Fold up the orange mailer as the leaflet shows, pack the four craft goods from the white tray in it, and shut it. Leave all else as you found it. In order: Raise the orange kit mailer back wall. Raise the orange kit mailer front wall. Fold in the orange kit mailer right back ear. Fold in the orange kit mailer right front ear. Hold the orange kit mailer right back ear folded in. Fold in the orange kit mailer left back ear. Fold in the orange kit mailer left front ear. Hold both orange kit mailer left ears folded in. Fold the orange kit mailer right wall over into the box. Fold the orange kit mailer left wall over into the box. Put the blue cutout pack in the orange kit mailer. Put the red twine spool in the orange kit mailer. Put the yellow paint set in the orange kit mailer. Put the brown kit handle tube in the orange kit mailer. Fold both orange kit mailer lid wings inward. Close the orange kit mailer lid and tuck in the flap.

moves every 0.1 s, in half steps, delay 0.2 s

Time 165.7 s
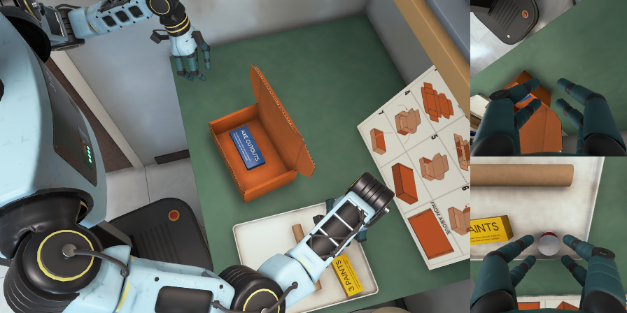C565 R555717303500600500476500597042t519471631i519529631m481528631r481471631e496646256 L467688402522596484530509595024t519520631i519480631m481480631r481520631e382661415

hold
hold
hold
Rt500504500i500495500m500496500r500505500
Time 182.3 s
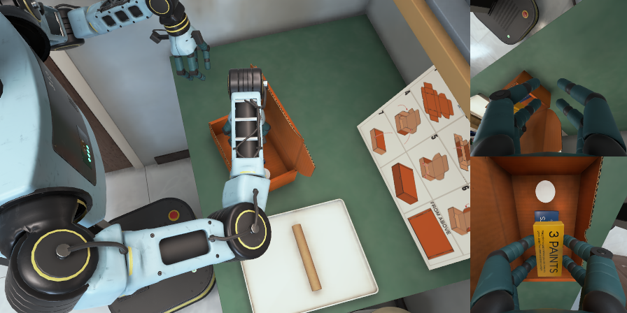C565 R498703358500600500409500459034t519475630i519526631m481526631r481476631e492648282 L467688402522596484530509595024t519520631i519480631m481480631r481520631e382660415

R501550497
R498528496
hold
hold
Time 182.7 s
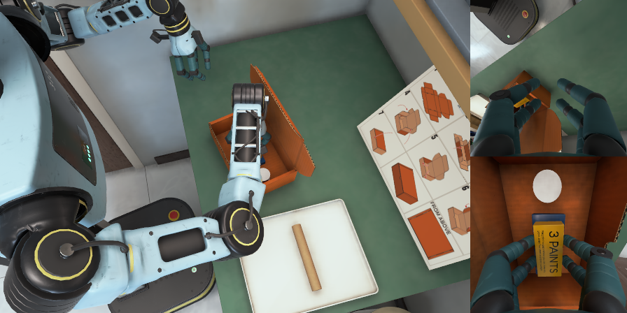C565 R499716359500600500409500459034t519475630i519526631m481526631r481476631e489651284 L467688402522596484530509595024t519520631i519480631m481480631r481520631e382660415

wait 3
R501498497
hold
hold
Rt500506499i500489498m500490498r500509498
Rt500500501i500501500m500500499r500501500
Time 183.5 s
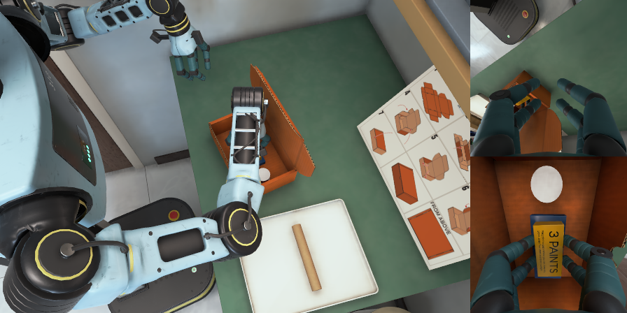C565 R499717358500600500409500459034t519475630i519526631m481526631r481476631e488651283 L467688402522596484530509595024t519520631i519480631m481480631r481520631e382660415

Rt500498500i500502500m500502500r500498500
Rt500496500i500504500m500504500r500496500
R498500496t500493500i500507500m500507501r500492500
Rt500493500i500506500
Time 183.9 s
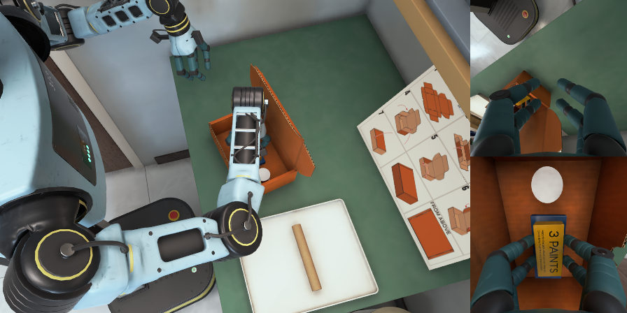C565 R499717358500600500409500459040t519473631i519529631m481529631r481473631e489651283 L467688402522596484530509595024t519520631i519480631m481480631r481520631e382660415

Rt500496500i500504500m500503500
hold
hold
hold
R498462496t500505500i500495500m500495500r500505500
